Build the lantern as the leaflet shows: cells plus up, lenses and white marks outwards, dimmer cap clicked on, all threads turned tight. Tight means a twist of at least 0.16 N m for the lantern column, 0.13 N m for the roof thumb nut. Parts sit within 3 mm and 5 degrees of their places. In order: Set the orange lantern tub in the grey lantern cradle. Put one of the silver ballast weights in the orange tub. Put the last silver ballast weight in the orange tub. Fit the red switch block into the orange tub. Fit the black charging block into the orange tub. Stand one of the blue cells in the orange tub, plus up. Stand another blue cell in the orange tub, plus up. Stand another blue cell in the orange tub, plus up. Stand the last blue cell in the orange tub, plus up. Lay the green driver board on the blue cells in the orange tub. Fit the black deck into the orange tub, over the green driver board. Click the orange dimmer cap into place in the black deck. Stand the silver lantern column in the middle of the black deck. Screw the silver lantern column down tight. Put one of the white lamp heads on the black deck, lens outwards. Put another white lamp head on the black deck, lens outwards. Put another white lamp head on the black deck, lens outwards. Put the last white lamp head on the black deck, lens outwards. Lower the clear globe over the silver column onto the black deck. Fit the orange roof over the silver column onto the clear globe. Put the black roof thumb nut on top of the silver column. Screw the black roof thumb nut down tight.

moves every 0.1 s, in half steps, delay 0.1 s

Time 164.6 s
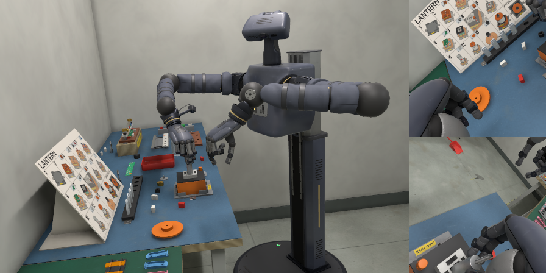C515 R477606571501600500544499410012t515533624i524560625m506559625r490543556l478542551e458539669 L506589513499600500600501499015t515474625i515432625m506457574r490460566l479461560e607547487

R502504501500556500500e519420492
R502504501500556500500
R502504501501556498500e515450484
R504504501501554498500e499500494
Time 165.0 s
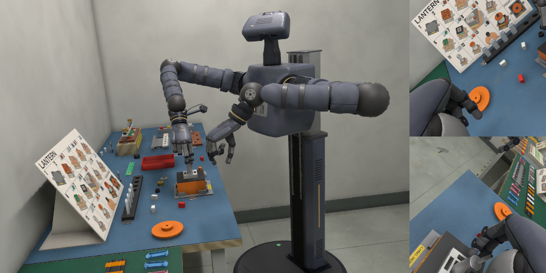C515 R477606571500600500505500400012t515532624i524560625m506558625r490543556l478542551e462525667 L506589513499600500600501499015t515474625i515432625m506457574r490460566l479461560e607547487

R503504500500554500500e489532501
R503504500500558500500e484554497
R503504500500576500500e484572479
R501504498502596501500
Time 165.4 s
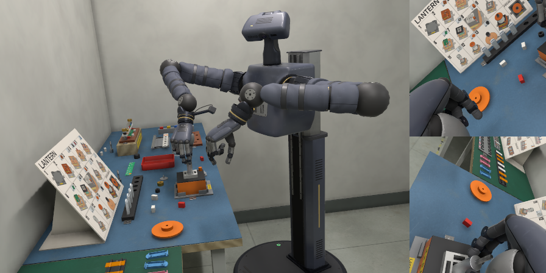C515 R477606571501600500463500407012t515532624i524560625m506558625r490543556l478542551e459535665 L506589513499600500600501499015t515474625i515432625m506457574r490460566l479461560e607547487

R503504497500608500500
R503504497500610500500
R503502497502612501500e524510395
R503502497503606500500e534500396
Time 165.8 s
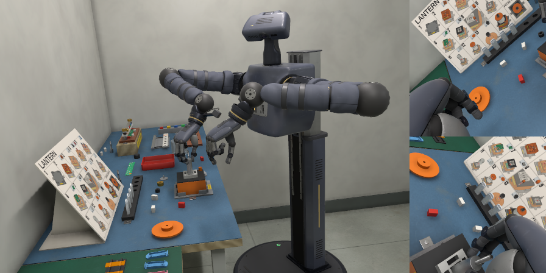C515 R477606571501600499412500452012t515532624i524560625m506558625r490543556l478542551e460538652 L506589513499600500600501499015t515474625i515432625m506457574r490460566l479461560e607547487

R503502497502570501500
R503502497502528501500
hold
hold
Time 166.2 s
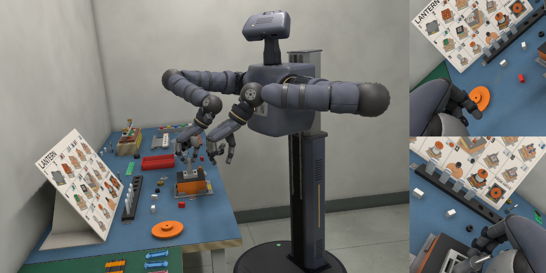C515 R478606571500600500400500502012t515532623i524560625m506559625r490543556l478542551e464538638 L506589513499600500600501499015t515474625i515432625m506457574r490460566l479461560e607547487

hold
R501500498
hold
hold
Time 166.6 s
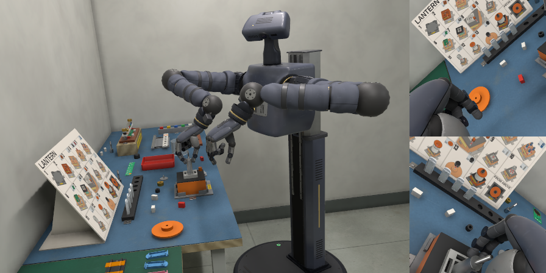C515 R478606571500600500400500502012t515532623i524560625m506559625r490543556l478542551e464538638 L506589513499600500600501499015t515474625i515432625m506457574r490460566l479461560e607547487

hold
R500500500
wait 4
R500502497500492500500t502508498i499496499m500497499
R501502496500480500500t499500500i500499500m500499500
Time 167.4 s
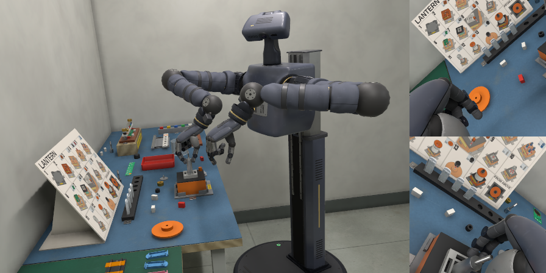C515 R478606571500600500400500499012t515532624i524560625m506559625r490543556l478542551e464538639 L506589513499600500600501499015t515474625i515432625m506457574r490460566l479461560e607547487

R501502496498448499500t500499500i500502500m500502500
R500504497498418499500t500497500i500503500m500503500e477492572
R500504500498402499500t501497500i500504500m500504500
R500500503500400500500t500495500i500505500m500507500r500499502l500499501e478494596
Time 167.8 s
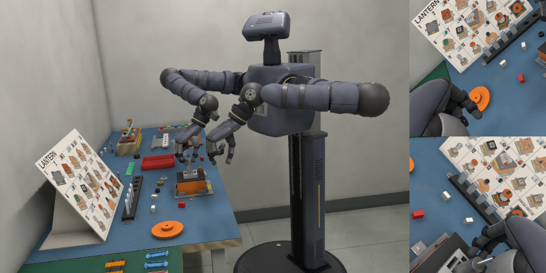C515 R478606570501600500410501457018t515529624i524562625m506562625r490543556l478542551e462537647 L506589513499600500600501499015t515474625i515432625m506457574r490460566l479461560e607547487

R499498504500400500500t500496500i500504500r500497503l500499504
R499498502497402500500t500498500i500503500r500498506l500499503
R499500502498414499500r500499504l501499505e499488556
R499500502498424499500l500500503
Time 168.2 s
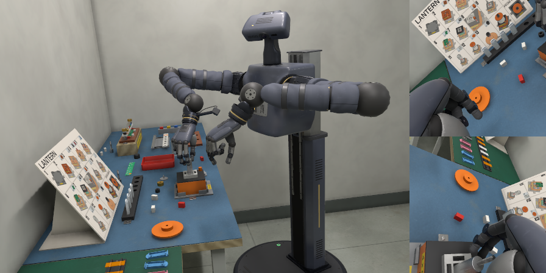C515 R478606571500600501468501405027t515525624i524567625m506568625r490540561l478540555e459536667 L506589513499600500600501499015t515474625i515432625m506457574r490460566l479461560e607547487

R497498500498430499500i500501500r500500502l500500503e502488520
R497498500498436499500r500500502
R498498499498438499500r500500502e492542509
R498500499498436499500r500500502l501500501e489572504
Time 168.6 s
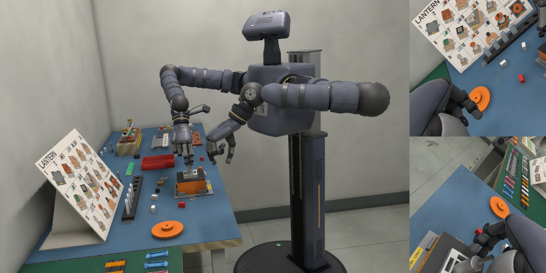C515 R478606571500600500517500401028t515525624i524568625m506568625r490540563l478540558e458538670 L506589513499600500600501499015t515474625i515432625m506457574r490460566l479461560e607547487

R497502500500430500500r500500502
R497500500500424500500r500500502
R500500500500418500500l500499501
R501500498500408500500
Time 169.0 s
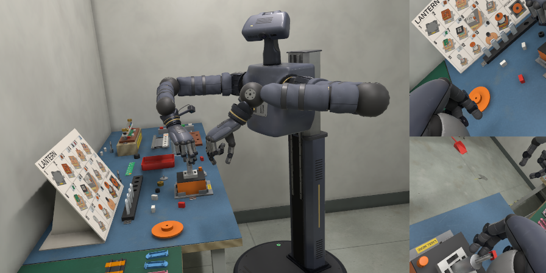C515 R477606571500600500567500425028t515525624i524568625m506568625r490540566l479540559e457552665 L506589513499600500600501499015t515474625i515432625m506457574r490460566l479461560e607547487

R501502498499402502500e510526421
R498502499499400502500
R498500499500400500500e523502405
R501500498502400501500
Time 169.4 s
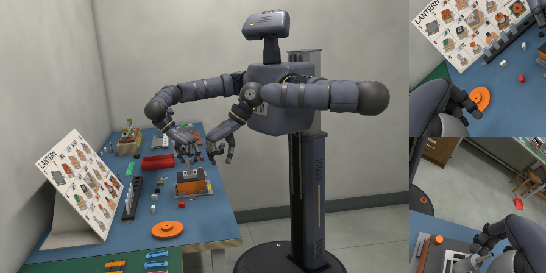C515 R477606571501600499599499490028t515525624i524568625m506568625r490540566l478539560e460556647 L506589513499600500600501499015t515474625i515432625m506457574r490460566l479461560e607546487

R501498498502418501500
R500500500502456501500
hold
R497500503500500503500
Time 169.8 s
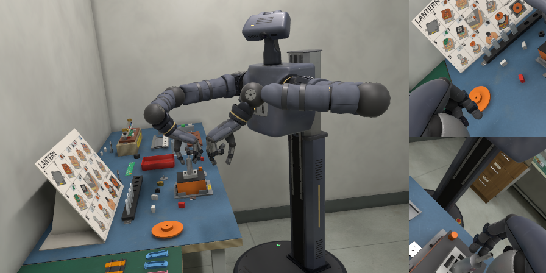C515 R478606570502600500596499527028t515525624i524568625m506568625r490540566l478539560e464556637 L506589513499600500600501499015t515474625i515432625m506457574r490460566l479461560e607546487

hold
hold
R500502497t500506500i500494500m500492500
Rt500510500i500489500m500489500
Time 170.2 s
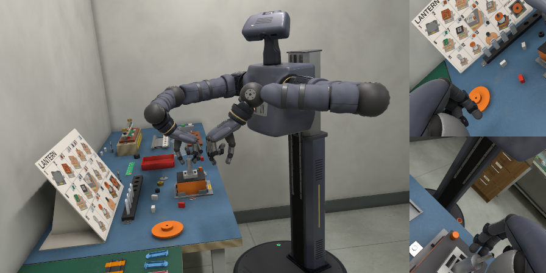C515 R477606570501600500596499527025t515527624i524567625m506566625r490540566l478539560e464556637 L506589513499600500600501499015t515474625i515432625m506457574r490460566l479461560e607546487

Rt500503501i500497501m500499500
Rt501503499i499500499m500500499r500500499l501500499
Rt501508497i499498498m500498498r500500497l501500497
R498500499500502500500
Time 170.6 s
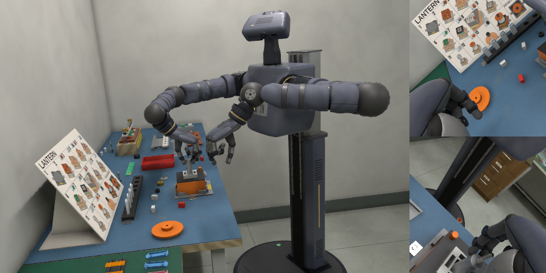C515 R477606570501600500596500527016t515532624i523563625m506562625r490540565l479539559e464556637 L506589513499600500600501499015t515474625i515432625m506457574r490460566l479461560e607546487

R500500500500516500500i500496499r500500497l501500497e494494511
R502500501500534503500t501507499i499494499m499496499r500500497l501500497
R500500503500566503500
R500500503499594502500t501508498m500496499r500500497l500500498e471498592
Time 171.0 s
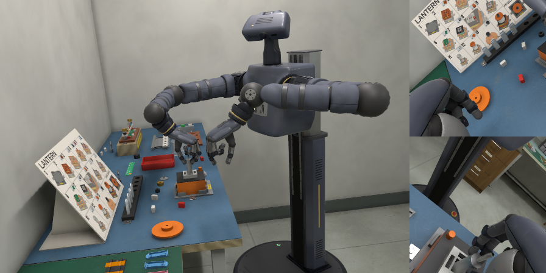C515 R477606570499600501600501500013t515533624i524562625m506559624r490540561l479539555e461556644 L506589513499600500600501499015t515474625i515432625m506457574r490460566l479461560e607546487

R500502503497608500500t502510497i499494498m500496499l500500498
R502502501498608499500t502512496i499493498r500501497
R502500501498602499500t503513496i499492498m500495498l500501498e489474586
R503500500497596500500t503514495e496446569
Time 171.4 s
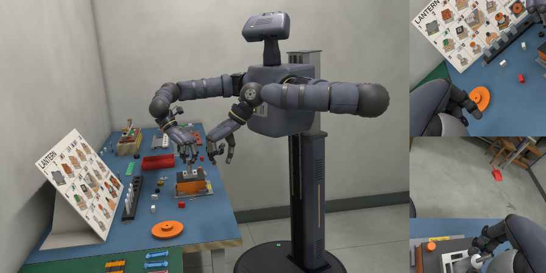C515 R477606571499600501570501429012t514533624i524562625m506559624r490541558l479539553e457552664 L506589513499600500600501499015t515474625i515432625m506457574r490460566l479461560e607547487

R503502500497584500500t503515496i499492498m500494498r499501499e502430545
R503500500498572499500t503516495r499501499l500501499
R503500500500564500500
R503502500500562500500
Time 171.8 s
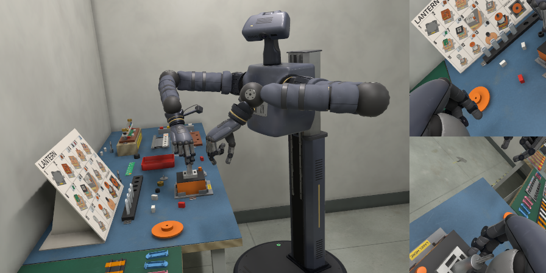C515 R477606571499600501521501402011t513533624i524561625m506558625r490542557l478541551e458538670 L506589513499600500600501499015t515474625i515432625m506457574r490460566l479461560e607547487

R503502500500564500500t505516495r500501499l500501500e504478495
R504502498499566502500
R503502497499568502500
R503502497500578500500
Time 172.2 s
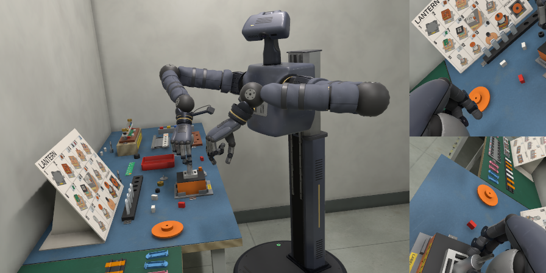C515 R477606571500600500472500404011t513533624i524561625m506558625r490542556l478542551e459535668 L506589513499600500600501499015t515474625i515432625m506457574r490460566l479461560e607546487

R503500497500592500500
R502500494500602503500
R502500494500608503500e517500400
R501502496502610501500t506516494r500501500
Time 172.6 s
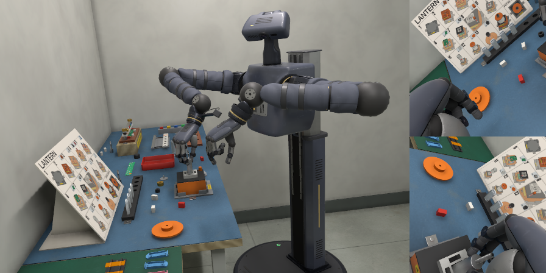C515 R478606571500600499415500447011t513533624i524561625m506558625r490542556l478542551e460537653 L506589513499600500600501499015t515474625i515432625m506457574r490460566l479461560e607547487

R501502496502610501500e528510399
R501502496502582501500
R501502496502538501500
R500502497502510501500
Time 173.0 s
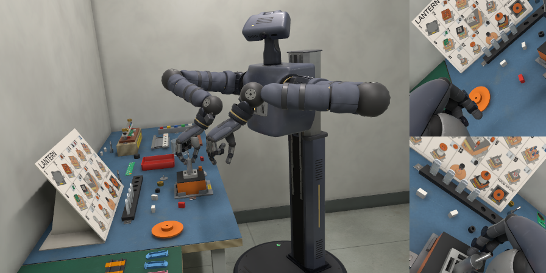C515 R478606571500600499400500501011t514533623i524561625m506558625r490543556l478542551e464538638 L506589513499600500600501499015t515474625i515432625m506457574r490460566l479461560e607546487

R498502499
Rt506516495i498492497m500494497
R500500497500500500500
hold
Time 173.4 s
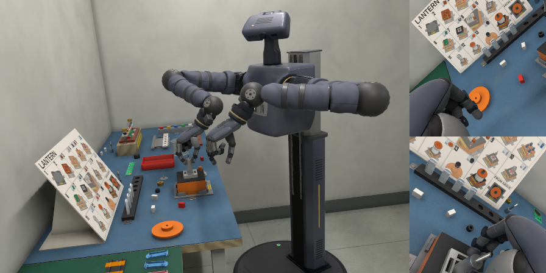C515 R478606571499600499400499502011t514533623i524561625m506558624r490543556l478542551e465538638 L506589513499600500600501499015t515474625i515432625m506457574r490460566l479461560e607547487

hold
hold
Rt506515495
R498502499502492501500t503507498i499496499m500497499
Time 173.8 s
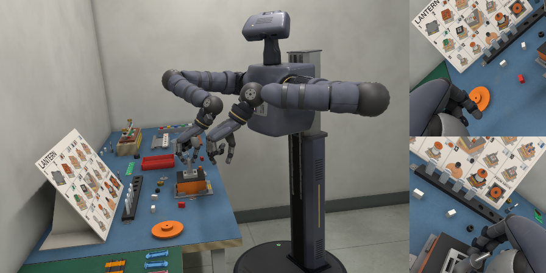C515 R478606571499600499400499502011t515533623i524561625m506558624r490543556l478542551e464538638 L506589513499600500600501499015t515474625i515432625m506457574r490460566l479461560e607547487

R498502499503478500500t499500500i500501500m500501500
R497502497503448500500t499498500i500501500m500502500
R498502499502418501500t500497500i500503500m500503500e480490566
R499502502502402501500t500497500i500504500m500504500
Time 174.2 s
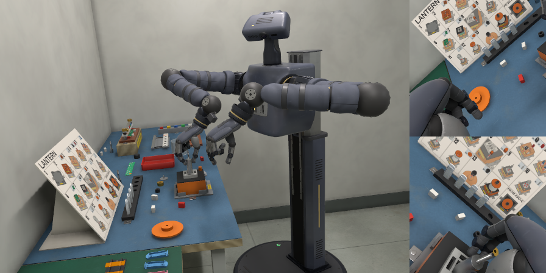C515 R478606570500600500403500475016t514531624i524562625m506560625r490543556l478542551e463538642 L506589513499600500600501499015t515474625i515432625m506457574r490460566l479461560e607547487

R499500502500400500500t501496500i500504500m500507500r500499502l500499502e481496590
R499498502500400500500t501495500i500503500r500498504
R499498502500402500500t501497500i500502500r500498507l501498505e492496576
R499500502501414498500l500499504e500482554
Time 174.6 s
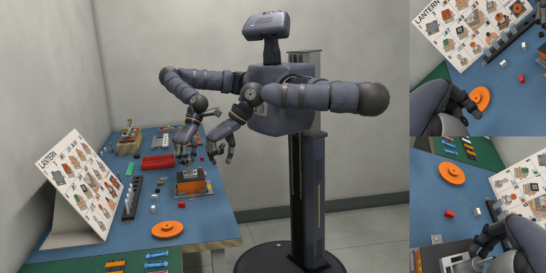C515 R478607571499600501454500411027t515525624i524567625m506568625r490541560l478540554e459536664 L506589513499600500600501499015t515474625i515432625m506457574r490460566l479461560e607546487

R497500500501426498500l500500503
R498498499498430499500r500500502l500500502e502488520
R497498497498434499500r500500502
R496498499498438499500l501500501e492538509
